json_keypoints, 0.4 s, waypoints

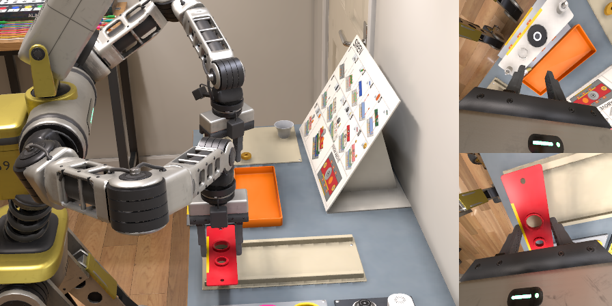R 353 -206 60, 0 0 -100, 100 -6 0, 57. L 387 42 123, -5 8 -100, 89 45 -1, 42. Base. Camera 306 -1413 912, 5 88 -47, 100 -8 -5
{"right": {"points": [353.0, -205.6, 179.8, 314.5, -203.4, 59.8, 391.5, -208.1, 59.8]}, "left": {"points": [392.9, 32.8, 242.4, 414.5, 56.5, 122.7, 359.5, 28.4, 123.2]}, "base": [0.0, 0.0, 0.000]}

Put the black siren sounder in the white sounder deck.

{"right": {"points": [353.4, -205.4, 179.5, 318.3, -203.0, 59.6, 388.0, -206.9, 59.4]}, "left": {"points": [416.1, 10.0, 231.8, 410.4, 44.1, 112.8, 390.2, -14.3, 113.1]}, "base": [-0.4, 0.0, 0.000]}
